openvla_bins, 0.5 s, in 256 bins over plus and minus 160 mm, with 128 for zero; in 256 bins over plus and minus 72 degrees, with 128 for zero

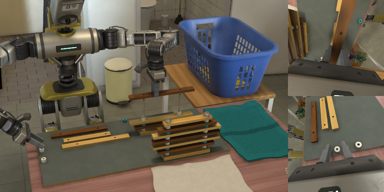R -438 200 1807, 68 51 52, 29 47 -84, 34. L 49 -16 1870, 0 87 49, -29 -47 83, 27. Base. Camera 1112, 1 -87 -49

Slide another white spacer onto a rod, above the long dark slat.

128 128 128 128 128 128 78 128 148 138 128 128 128 41 128 128 128
